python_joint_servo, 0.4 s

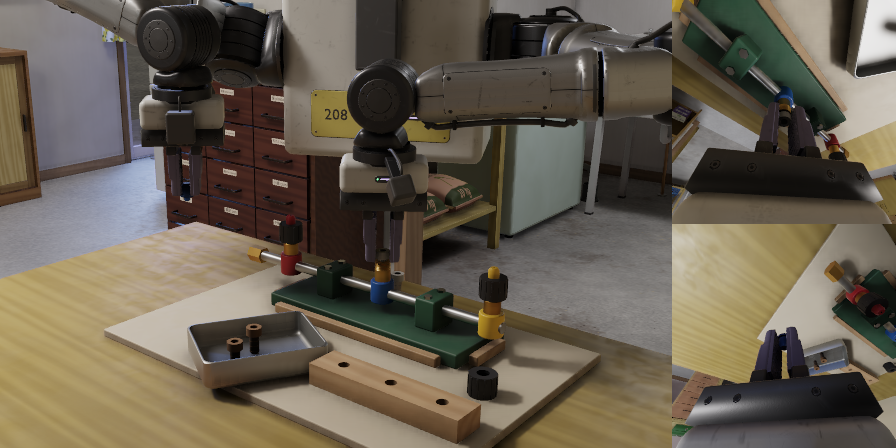R joints 125 43 -122 130 -75 69 -122, 388 -178 156, 0 0 -100, -33 95 0, 10. L joints 94 30 -96 119 -89 85 99, 414 71 102, -1 0 -100, 18 -98 0, 15. Torso joints 565. Base. Camera 1335 248 417, -93 -23 -29, -24 97 0
right.servo_j([2.179, 0.749, -2.138, 2.269, -1.301, 1.210, -2.129])
right.gripper.move(0.010)
left.servo_j([1.637, 0.524, -1.670, 2.084, -1.548, 1.484, 1.736])
left.gripper.move(0.015)
torso.move(0.565)
base.move(0.000, 0.000, 0.000)

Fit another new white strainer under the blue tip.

right.servo_j([2.182, 0.750, -2.137, 2.269, -1.299, 1.212, -2.131])
right.gripper.move(0.009)
left.servo_j([1.646, 0.522, -1.689, 2.087, -1.554, 1.468, 1.744])
left.gripper.move(0.013)
torso.move(0.564)
